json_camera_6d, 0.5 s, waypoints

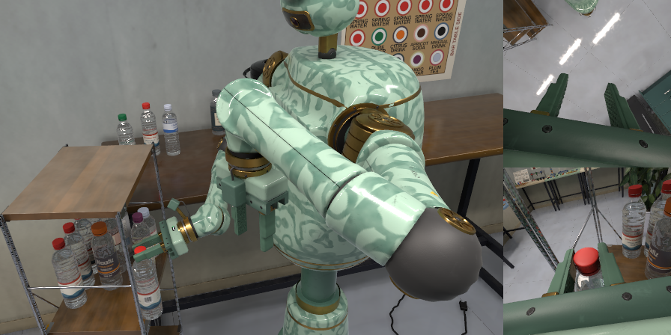R -292 220 1084, -91 39 -15, -33 -45 83, 29. L 3 106 670, 4 88 47, 68 32 -66, 50. Base. Camera 1839, -3 -88 -47
{"right": {"position": [-0.292, 0.220, 1.084], "rotation": [-0.262, -0.805, -0.532, -0.325, -0.446, 0.834], "gripper": 0.029}, "left": {"position": [0.003, 0.106, 0.670], "rotation": [0.735, -0.343, 0.585, 0.677, 0.320, -0.663], "gripper": 0.050}, "base": [0.000, 0.000, 0.000]}

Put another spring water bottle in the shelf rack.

{"right": {"position": [-0.406, 0.225, 1.080], "rotation": [-0.261, -0.805, -0.532, -0.332, -0.443, 0.833], "gripper": 0.020}, "left": {"position": [0.003, 0.106, 0.671], "rotation": [0.734, -0.344, 0.585, 0.677, 0.320, -0.662], "gripper": 0.050}, "base": [0.000, 0.000, 0.000]}
